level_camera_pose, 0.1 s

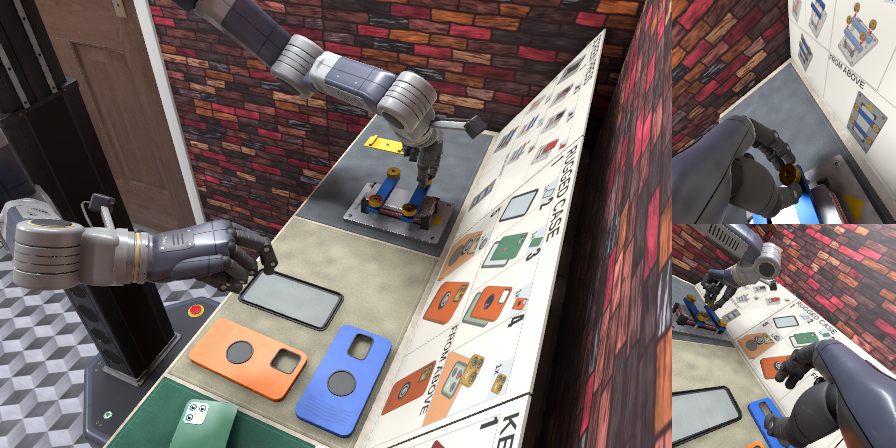R -132 493 468, 51 85 15, 81 -53 24, 37, tips 15 20 125, 24 73 125, 6 73 125, -10 40 66, -21 39 59. L 152 566 782, 0 100 0, -39 0 -92, 21, tips 15 -28 125, 24 -63 126, 7 -64 125, -10 -40 66, -22 -39 60. Base. Camera 635, -2 66 75, 100 3 0
R467623367551585515581447524037t500500500i500500500m500500500r500500500l500500500 L538641445500600500461500408021t500500500i500500500m500500500r500500500l500500500 B500500500

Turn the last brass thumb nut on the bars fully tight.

Rr500501500 L538642445500600500461500408003t502480493i499508497m499507496r500500498l501500498
